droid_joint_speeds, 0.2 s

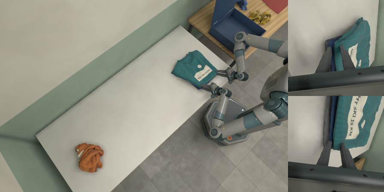R joints 65 17 -121 131 16 -114 46, 454 -101 863, 68 -18 -71, 68 -18 71, 28. L joints 26 38 -68 131 0 -79 152, 511 112 862, 68 -19 -71, 68 -19 71, 28. Torso joints 802. Base. Camera 602 967 2425, 19 -29 -94, -84 -54 -1

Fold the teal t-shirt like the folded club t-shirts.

[0.01, 0.00, 0.02, 0.02, 0.02, -0.02, 0.00, 0.78, 0.00, 0.00, 0.00, 0.01, 0.00, -0.01, 0.00, 0.78, 0.000, 0.000, 0.000, 0.00]
